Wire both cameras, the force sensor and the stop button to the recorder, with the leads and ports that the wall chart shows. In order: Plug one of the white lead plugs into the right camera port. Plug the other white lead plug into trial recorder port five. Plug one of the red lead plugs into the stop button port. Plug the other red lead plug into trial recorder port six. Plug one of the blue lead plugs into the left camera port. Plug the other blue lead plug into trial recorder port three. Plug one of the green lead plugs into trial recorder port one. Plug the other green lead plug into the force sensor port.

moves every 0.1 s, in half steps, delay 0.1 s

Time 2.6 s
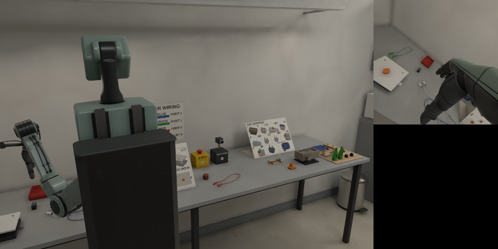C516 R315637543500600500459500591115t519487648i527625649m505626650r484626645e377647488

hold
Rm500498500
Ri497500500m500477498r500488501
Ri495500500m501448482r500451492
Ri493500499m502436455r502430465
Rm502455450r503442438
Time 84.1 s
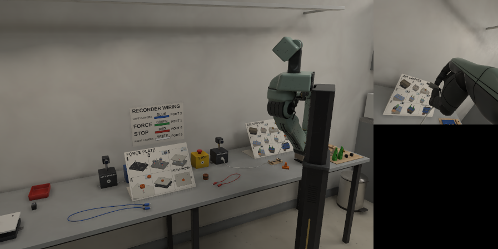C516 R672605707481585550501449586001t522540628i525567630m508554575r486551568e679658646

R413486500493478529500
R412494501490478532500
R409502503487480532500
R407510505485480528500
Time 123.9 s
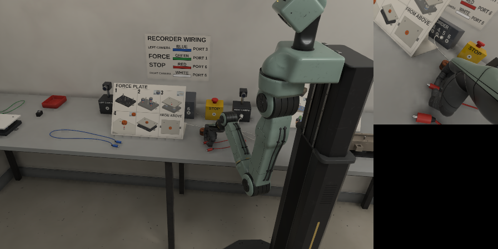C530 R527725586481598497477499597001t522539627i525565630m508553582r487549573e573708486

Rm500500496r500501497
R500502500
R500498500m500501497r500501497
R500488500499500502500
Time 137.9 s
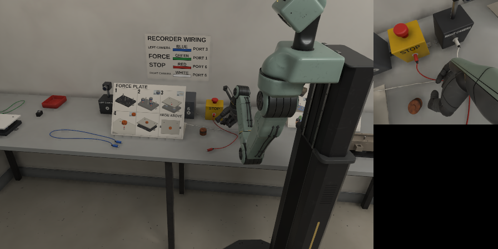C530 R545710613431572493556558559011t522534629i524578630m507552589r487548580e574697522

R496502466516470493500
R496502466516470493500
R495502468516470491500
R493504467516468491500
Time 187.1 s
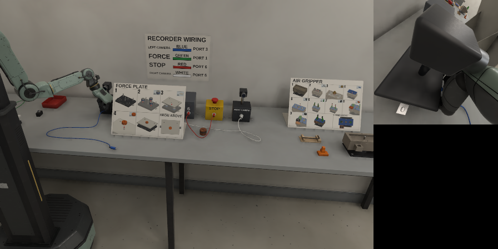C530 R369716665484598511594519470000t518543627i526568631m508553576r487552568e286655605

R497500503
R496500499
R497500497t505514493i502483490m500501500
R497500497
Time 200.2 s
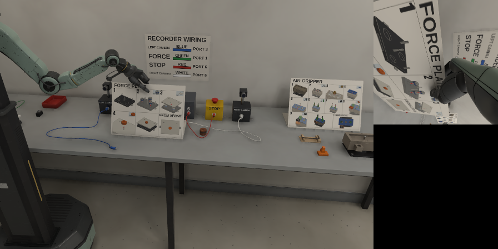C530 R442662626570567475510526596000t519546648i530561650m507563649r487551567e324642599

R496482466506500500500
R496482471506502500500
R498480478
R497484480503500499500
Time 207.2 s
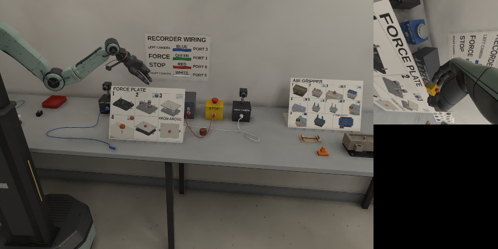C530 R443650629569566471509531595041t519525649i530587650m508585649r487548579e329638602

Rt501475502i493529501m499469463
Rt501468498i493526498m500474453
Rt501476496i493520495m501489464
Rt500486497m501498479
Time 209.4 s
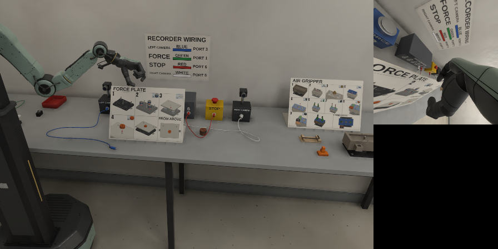C530 R433650616546581463568494573026t522522631i523583630m508552590r487548579e315646598

R479516472519540501500t500510499i500496500
R479518472519540501500
R479522472519540501500t500502500i500498500
R481522473517540500500t500501500
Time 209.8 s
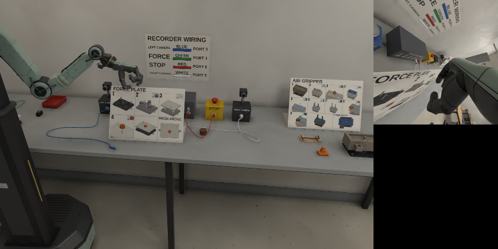C530 R428653611535586464585486551014t522532629i523579631m508552590r487548579e311648598

R479524472517540500500t500502500
R479526472519540501500t500500499i500498499
R479528472519540501500t501503498i501495498m500500497r500500498
R479530472517540500500t501500500i500499500m501500500r500500501
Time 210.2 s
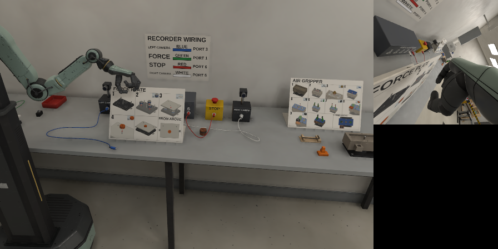C530 R422660604523592469597481516012t522533628i523578630m508552590r487548579e305651597

R479530472514540501500t500502500i500499500m500500499r500500499
R477532472514542501500t500500501i500503501m500500502r500500501
R480530475515538500500
R488518487509522499500r500500501
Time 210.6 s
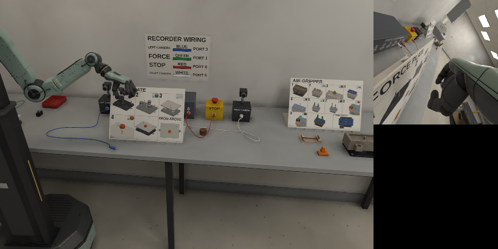C530 R418666599515595474597481487010t522535628i524577630m508552589r487548579e302652597

R495506496502508501500
hold
hold
R489514489506518500500
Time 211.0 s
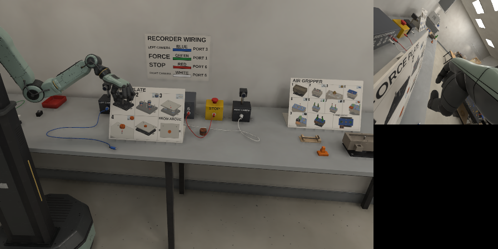C530 R416668597513596477595482476011t522535629i524578630m508552590r487548580e301652597

R479530477513536501500
R477536472515540500500
R476534473515540500500
R476536473515542500500
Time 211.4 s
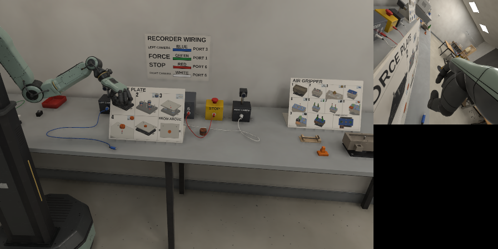C530 R412674593509598483588484455011t523535629i524578630m508552590r487548580e300652596

R478538474513544499500
R477538476512542498500
R475538475511542500500
R475538475511542500500
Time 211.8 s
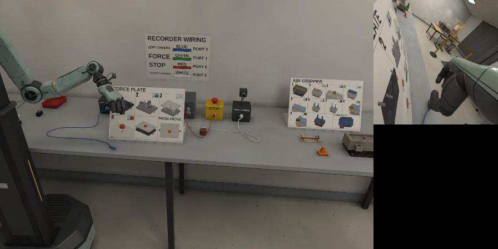C530 R407682588506599491569490428011t523535629i524578630m508552590r487548580e299653596

R475538477510544497500
R474540479507544498500
R474542479507542498500
R474542479507544498500
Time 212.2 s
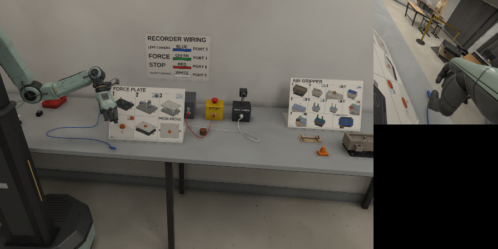C530 R401692583506600498537496407011t523535629i524578630m508552590r487548580e299653595

R473544481505544498500
R473542481503544497500
R473544481503544499500
R472544483501544498500
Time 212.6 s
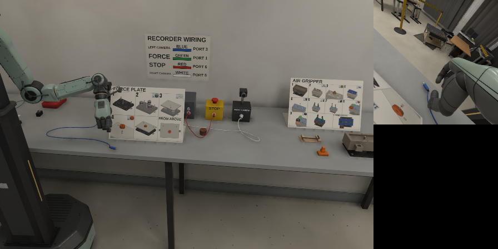C530 R395701579508600500508499400011t523535629i524578630m508552590r487548580e300653595

R472544483501542498500
R475540486501538498500
R478532489498534499500
R486522492498524499500
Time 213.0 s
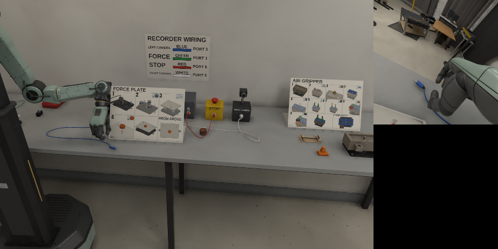C530 R390710575509600498476500403011t523535629i524578630m508552590r487548580e302652595

R491514494500514500500
R494506498500506500500
R498502499
hold
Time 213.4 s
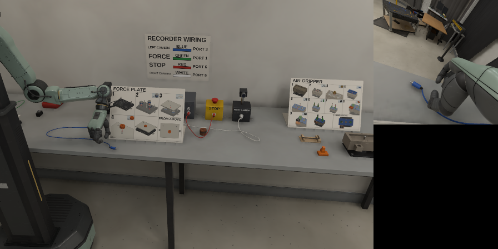C530 R387714574509599496464500407011t523535629i524578630m508552590r487548580e304651595

hold
hold
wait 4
R510506497
R522514494
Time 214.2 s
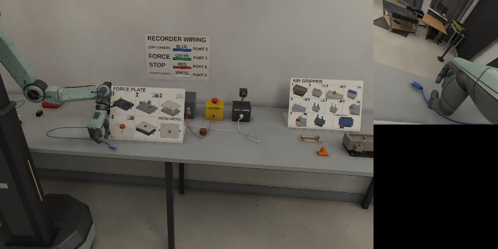C530 R387714574509599496464500407011t523535629i524578630m508552590r487548580e304651595

R539524489
R548530487
R539530488
R524526492
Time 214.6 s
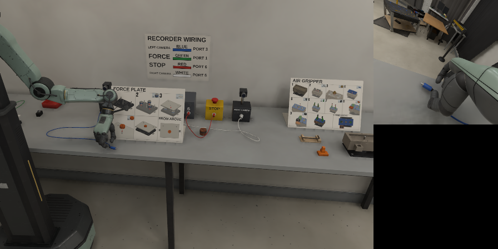C530 R396720571509600496464499407011t523535629i524578630m508552590r487548580e313648595

R510522497
R501520498
R500514500
R500508500
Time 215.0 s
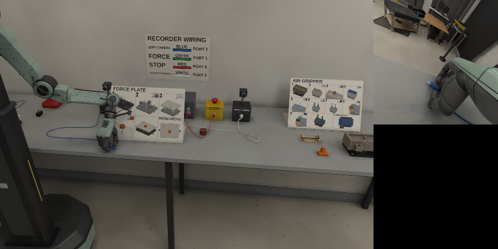C530 R398725571509600496464499407011t523535629i524578630m508552590r487548580e318645595

hold
hold
R500504500502500501500t500501500i500499500
Rt500505500i500495500
R500502500
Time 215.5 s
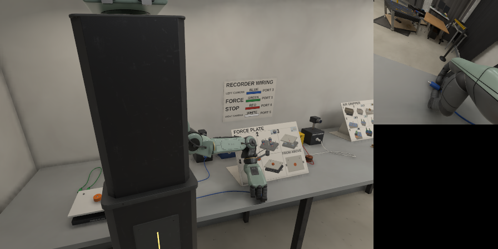C520 R582665440510600500497500400010t522535628i524578630m508552590r487548580e499585435

Ri500496501
Ri500496501
R499504502i501496500
Rt500501500i501495500
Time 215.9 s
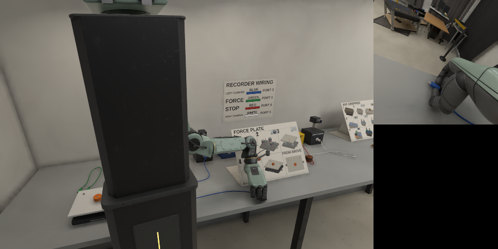C520 R582665439510600500497500400003t522540628i524572630m508552590r487548580e499585435

Rt500503500i501496500
Rt500500499i500499500m500500499
Rt500503498i500497498m500500497r500500497
R500502500t501507497i501494497m500499496r500500496
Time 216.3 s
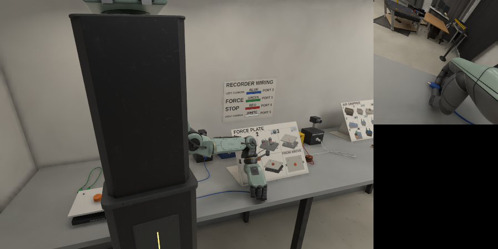C520 R582665440510600500497500400001t522540628i525570630m508552589r487548579e499585435

R500502500t501507497i501494497m500500496
Rt501508497i501493497m500500496r500500497
Rm500500496r500500497
R500502500m500500496r500500497
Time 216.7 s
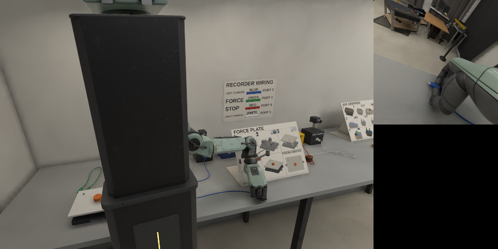C520 R582665439510600500497500400000t522542627i525569629m508552584r487549575e499585435

Rm500500496r500501497
R499504502m500500496r500501497
hold
Rm500501497r500501497
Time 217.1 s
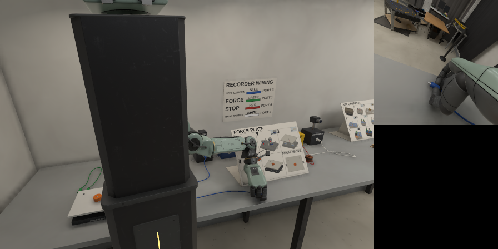C520 R582665440510600500497500400000t522542627i525569629m508552579r487549571e499585435

hold
hold
R500498500m500501499r500502499
R500490500
R494476500500498500500
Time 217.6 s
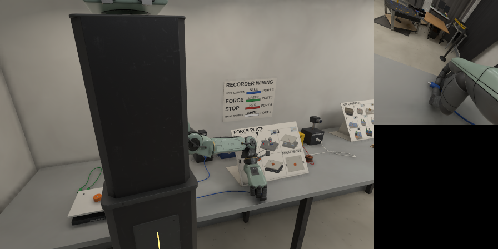C520 R582665440510600500497500400000t522542627i524569630m508554576r487552568e498585435

R489464501498494499500
R475452502497488497500
R460442503494482498500
R449440504494478498500
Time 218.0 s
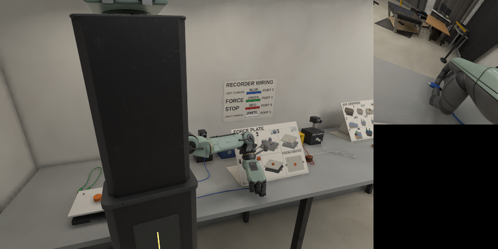C520 R580657440511599499502499400000t522542627i524569630m508554576r487552568e492588433

R444440507493474496500
R438438507490470496500
R436434510487468497500
R434434512485466495500
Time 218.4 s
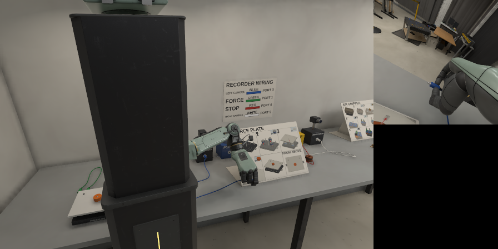C520 R568644441514599496521493403000t522542627i524569630m508554576r487552568e476594427

R437436514485468495500
R440438514483470496500
R443438517483468496500
R446438519480468496500
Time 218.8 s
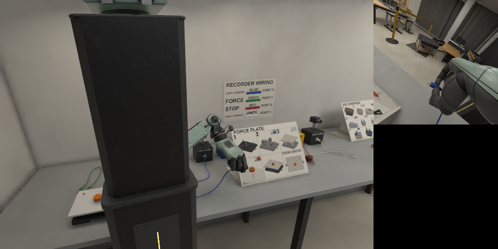C520 R554629444520597489544481412000t522542627i524569630m508554576r487552568e462596420

R449438522480470496500
R451440523480472496500
R452438525480472496500
R455436527478472494500
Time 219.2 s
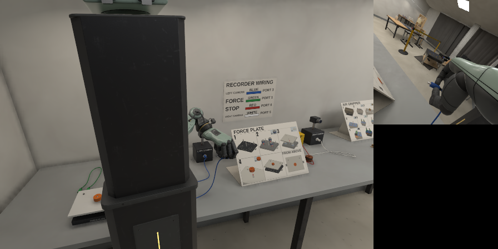C520 R542613449528594479563466431000t522542627i524569630m508554576r487552568e454597413

R457436529477472496500
R458434530477472496500
R458432533477472496500
R460428537476474495500
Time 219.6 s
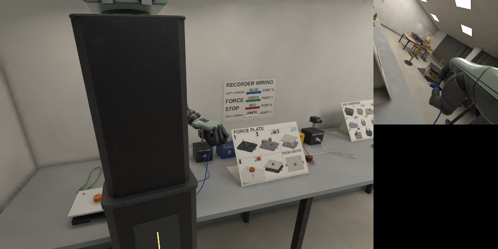C520 R534600454536589471573454449000t522542627i524569630m508554576r487552568e454597411

R462422541476474495500
R465418544476476497500
R468416546476480497500
R472414550476482500500
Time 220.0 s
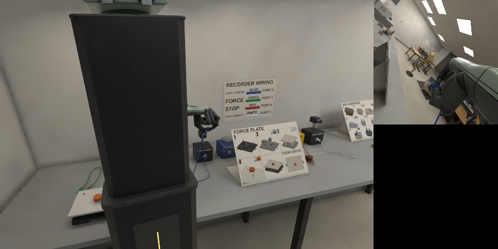C520 R526583462545581464579444474000t522542627i524569630m508554576r487552568e456597416

R477410551477486502500
R483410554479488503500
R487410558479490503500
R491408559479494506500
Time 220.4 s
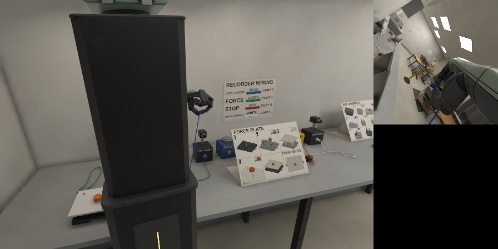C520 R521563473549575456581442493000t522542627i524569630m508554576r487552568e458595434

R495408557481496507500
R498410557479496509500
R500410555481496510500
R501410557481496510500
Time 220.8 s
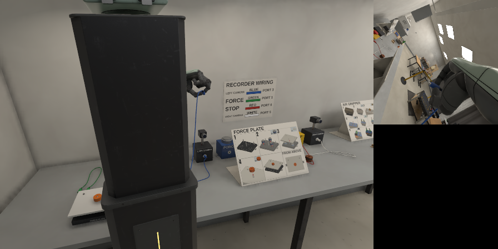C520 R519543485547570446584447505000t522542627i524569630m508554576r487552568e460586460

R502410555480496511500
R504418551482496511500
R504428544485498511500
R504448532491498508500
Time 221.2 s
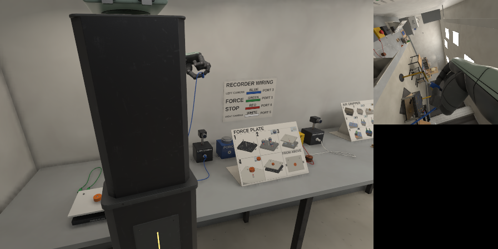C520 R520523497542565437589456514000t522542627i524569630m508554576r487552568e463570483

R503466521493498505500
R502482510
R500492503
hold
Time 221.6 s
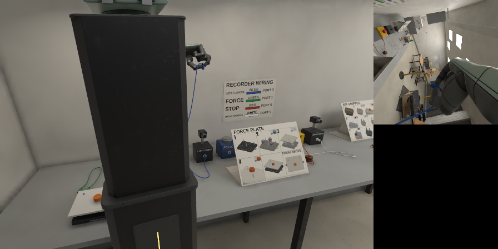C520 R520514502540563433590461517000t522542627i524569630m508554576r487552568e464562491

hold
hold
hold
hold
